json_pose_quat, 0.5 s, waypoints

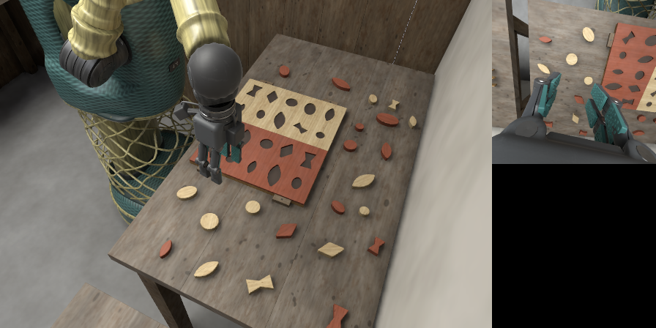R 639 -417 262, -1 0 -100, 12 99 -1, 56. Base. Camera 906 -813 852, -29 55 -78, 88 47 0
{"arm": {"position": [0.639, -0.417, 0.262], "rotation": [0.006, -0.059, -0.998, 0.002], "gripper": 0.056}, "base": [0.000, 0.000, 0.000]}

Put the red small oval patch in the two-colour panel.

{"arm": {"position": [0.778, -0.312, 0.178], "rotation": [0.000, -0.147, -0.989, 0.001], "gripper": 0.041}}
